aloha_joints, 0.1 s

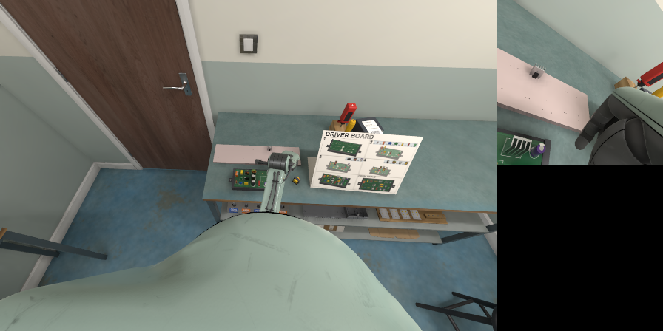R joints 0 6 101 -15 -72 11, 617 -44 85, -2 -13 -99, 97 -24 1, 14, tips 20 33 149, 20 80 150, 8 52 89, -13 48 80. Torso joints 752. Base. Camera 97 16 899, 52 12 -84, 23 -97 0
[0.007, 0.109, 1.770, -0.261, -1.264, 0.193, 0.12, 0.020, 0.033, 0.149, 0.020, 0.080, 0.150, 0.008, 0.052, 0.089, -0.013, 0.048, 0.080, 0.752, 0.000, 0.000, 0.000]

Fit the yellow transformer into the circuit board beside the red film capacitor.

[0.119, 0.106, 1.775, -0.029, -1.220, -0.127, 0.12, 0.020, 0.033, 0.149, 0.020, 0.080, 0.150, 0.008, 0.052, 0.089, -0.013, 0.048, 0.080, 0.752, 0.000, 0.000, 0.001]
